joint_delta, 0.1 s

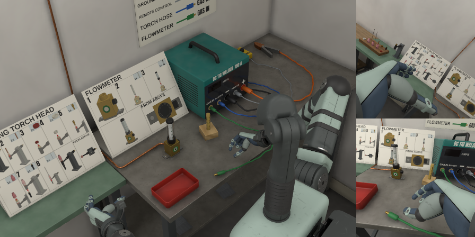R joints 166 54 -44 127 -32 8 -26, 426 -352 94, 32 62 -72, 90 -44 3, 14, tips 13 21 105, 13 58 105, 5 36 63, -8 34 55. L joints 148 83 46 139 29 25 22, 491 202 296, 51 -83 -23, -83 -54 13, 81, tips 13 10 103, 18 -89 104, 3 -89 105, -11 -90 102. Torso joints 723. Base. Camera -272 686 1322, 52 -56 -65, -76 -65 -6

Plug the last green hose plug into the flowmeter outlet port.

R483503513501497511497500t500499499i500500500m500500500r500500500 L500500500499500499500500 B500500500
